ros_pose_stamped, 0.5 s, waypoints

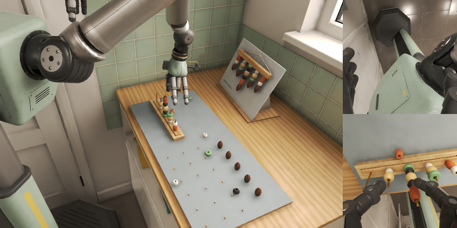R 425 -400 131, -17 14 -98, -76 -65 4, 41, tips 0 -30 145, 23 103 129, 0 28 147, -23 101 131. L 226 -168 481, -22 3 -98, -82 -55 16, 126, tips 0 76 145, 23 -74 147, 0 -74 147, -23 -74 147. Camera -411 -705 728, 73 27 -63, 35 -94 1
right_pose: {position: {x: 0.4246, y: -0.4003, z: 0.1310}, orientation: {x: -0.901, y: 0.419, z: 0.107, w: 0.028}}
right_gripper: {position: 0.0406}
right_thumb: {thumb_x: 0.0000, thumb_y: -0.0300, thumb_z: 0.1450}
right_index: {index_x: 0.0230, index_y: 0.1028, index_z: 0.1287}
right_middle: {middle_x: 0.0000, middle_y: 0.0283, middle_z: 0.1466}
right_ring: {ring_x: -0.0230, ring_y: 0.1008, ring_z: 0.1309}
left_pose: {position: {x: 0.2265, y: -0.1685, z: 0.4807}, orientation: {x: 0.874, y: -0.474, z: -0.103, w: 0.039}}
left_gripper: {position: 0.1261}
left_thumb: {thumb_x: 0.0000, thumb_y: 0.0757, thumb_z: 0.1449}
left_index: {index_x: 0.0230, index_y: -0.0741, index_z: 0.1465}
left_middle: {middle_x: 0.0000, middle_y: -0.0741, middle_z: 0.1465}
left_ring: {ring_x: -0.0230, ring_y: -0.0741, ring_z: 0.1465}

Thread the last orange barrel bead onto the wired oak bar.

right_pose: {position: {x: 0.4254, y: -0.4038, z: 0.0627}, orientation: {x: -0.931, y: 0.346, z: 0.118, w: 0.025}}
right_gripper: {position: 0.0405}
right_thumb: {thumb_x: 0.0000, thumb_y: -0.0296, thumb_z: 0.1449}
right_index: {index_x: 0.0230, index_y: 0.1035, index_z: 0.1292}
right_middle: {middle_x: 0.0000, middle_y: 0.0281, middle_z: 0.1469}
right_ring: {ring_x: -0.0230, ring_y: 0.1025, ring_z: 0.1292}
left_pose: {position: {x: 0.2264, y: -0.1688, z: 0.4808}, orientation: {x: 0.874, y: -0.474, z: -0.103, w: 0.039}}
